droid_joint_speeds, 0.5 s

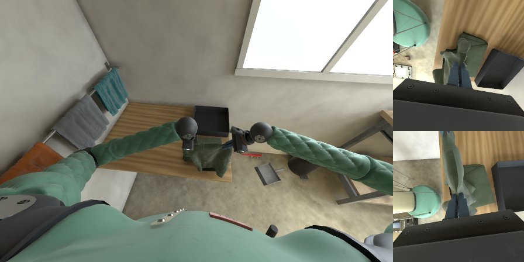R joints 40 59 -67 133 66 -55 -31, 519 -110 1076, 10 59 -80, 98 8 18, 5. L joints 35 37 -61 135 42 -109 171, 502 81 1073, 17 1 -98, 98 8 18, 4. Torso joints 933. Base. Head 6 52. Camera 137 5 1685, 61 6 -79, 10 -100 0

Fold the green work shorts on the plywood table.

[-0.02, 0.02, -0.01, 0.02, 0.00, 0.01, -0.03, 1.00, -0.04, 0.00, -0.01, 0.04, -0.04, -0.02, 0.05, 0.95, 0.000, 0.000, 0.000, 0.000, 0.00, 0.00]
